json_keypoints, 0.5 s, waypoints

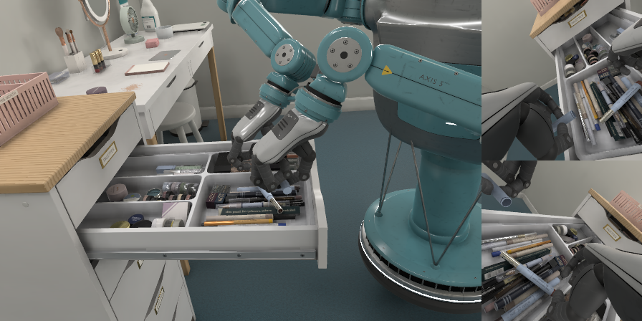R 601 -148 59, 3 8 -100, 94 -35 0, 15, tips 15 26 106, 18 67 107, 6 44 74. L 662 -3 111, -11 1 -99, -90 41 10, 0, tips 16 -36 105, 19 -57 107, 6 -45 63. Camera 981 335 449, -50 -70 -51, -77 63 -11
{"right": {"points": [596.9, -157.3, 178.4, 584.5, -141.9, 58.8, 616.9, -154.1, 58.9], "thumb": [15.4, 25.6, 106.4], "index": [17.7, 66.6, 107.4], "middle": [6.3, 43.6, 74.2]}, "left": {"points": [675.2, -3.7, 230.3, 653.1, 1.4, 112.1, 671.1, -6.9, 110.0], "thumb": [15.9, -36.3, 104.8], "index": [18.8, -56.8, 107.3], "middle": [6.3, -44.6, 62.5]}}

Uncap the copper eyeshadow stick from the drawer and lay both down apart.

{"right": {"points": [551.6, -218.8, 231.0, 539.3, -203.5, 111.4, 571.1, -215.4, 111.4], "thumb": [17.4, 27.4, 106.3], "index": [17.7, 66.5, 107.3], "middle": [6.3, 43.7, 73.6]}, "left": {"points": [694.5, -95.7, 184.0, 683.2, -93.4, 64.1, 700.6, -103.1, 64.0], "thumb": [20.6, -60.3, 89.8], "index": [24.6, -31.7, 86.3], "middle": [6.3, -44.6, 62.4]}}
